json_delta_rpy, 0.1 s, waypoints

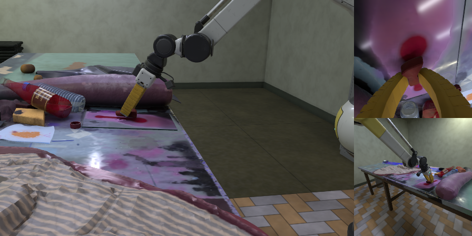R 769 326 27, 46 23 -86, -45 90 0, 20. Camera -26 1217 373, 53 -80 -29, -83 -56 3

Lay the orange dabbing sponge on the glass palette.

{"arm": {"position": {"x": -0.1, "y": 0.2, "z": -8.0}, "rotation": {"roll": -0.2, "pitch": 0.0, "yaw": 0.2}, "grip": 0.17}}
